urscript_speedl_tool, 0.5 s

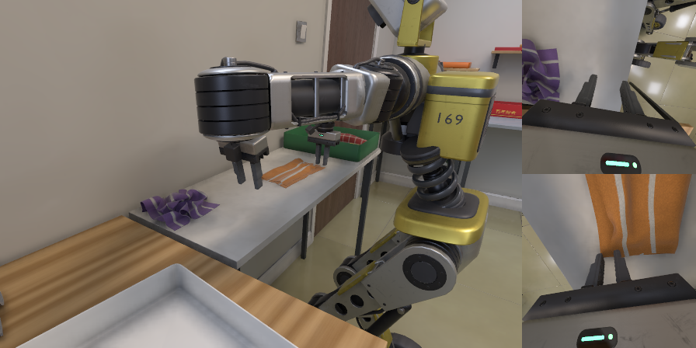R 235 386 1162, -2 100 -1, -81 -1 58, 19. L -25 289 718, 15 97 19, 79 -1 -61, 42. Base. Camera 413, 0 35 94, 100 -1 0

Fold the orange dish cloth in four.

speedl(in_tool([0.083, 0.025, -0.073, 0.02, -0.06, 0.01]), a=5) # right
rq_move(182) # right
speedl(in_tool([0.000, 0.000, 0.000, 0.00, 0.00, 0.00]), a=5) # left
rq_move(157) # left
set_base([0.000, 0.000, 0.000])
